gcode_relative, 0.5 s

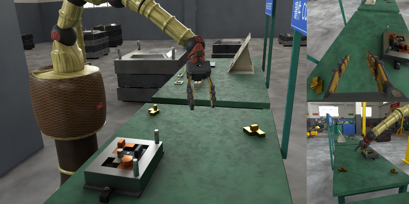R 815 -195 168, 30 -70 -64, -92 -39 0, 62. Camera 1055 -1116 501, -41 85 -33, 91 41 -5

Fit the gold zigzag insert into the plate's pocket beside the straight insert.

G91 G1 X68.2 Y104.9 Z-17.7 A0.5 B0.4 C9.2 S61.7
